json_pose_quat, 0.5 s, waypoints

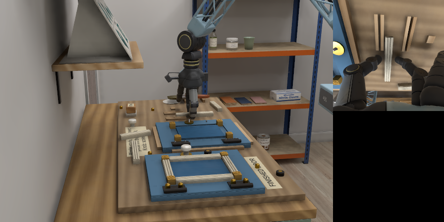R 641 -198 42, 0 -2 -100, 11 -99 2, 35, tips 0 -30 176, 30 125 157, 0 28 178, -30 124 157. Base. Camera 743 1292 507, 0 -95 -30, -100 1 -1
{"arm": {"position": [0.641, -0.198, 0.042], "rotation": [0.010, 0.998, 0.054, -0.001], "gripper": 0.035, "thumb": [0.000, -0.030, 0.176], "index": [0.030, 0.125, 0.157], "middle": [0.000, 0.028, 0.178], "ring": [-0.030, 0.124, 0.157]}, "base": [0.000, 0.000, 0.000]}

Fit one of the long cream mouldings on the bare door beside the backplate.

{"arm": {"position": [0.641, -0.198, 0.043], "rotation": [0.013, 0.998, 0.054, -0.001], "gripper": 0.025, "thumb": [0.000, -0.025, 0.176], "index": [0.030, 0.124, 0.158], "middle": [0.000, 0.023, 0.178]}}
